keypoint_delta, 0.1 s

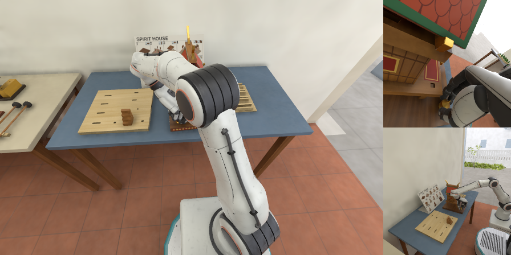R -66 573 526, -3 100 -3, 92 2 -38, 17, tips 21 46 176, 33 83 178, 8 84 178, -14 61 80, -31 59 73. Base. Head -4 51. Camera 615, 0 78 63, 100 0 0

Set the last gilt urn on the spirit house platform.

R500502500514500494486499506t502513496i499493498m501494498r500500500l501500500 B500500500
